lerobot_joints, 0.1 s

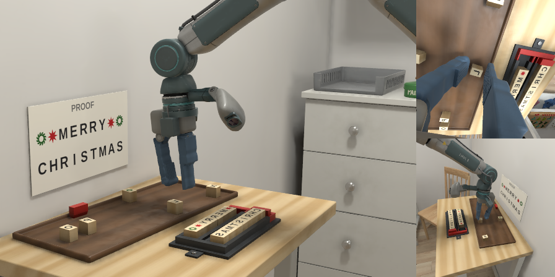R joints -8 42 84 2 60 -75, 623 92 64, -12 1 -99, -98 14 12, 30. Torso joints 120. Camera 57 1133 394, 44 -88 -20, -89 -45 1
{"j1.pos": -8.1, "j2.pos": 41.7, "j3.pos": 84.4, "j4.pos": 2.0, "j5.pos": 60.5, "j6.pos": -74.9, "grip.pos": 34, "t1.pos": 119.6}

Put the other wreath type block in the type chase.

{"j1.pos": -7.1, "j2.pos": 48.9, "j3.pos": 70.7, "j4.pos": 2.0, "j5.pos": 66.0, "j6.pos": -72.7, "grip.pos": 34, "t1.pos": 119.6}
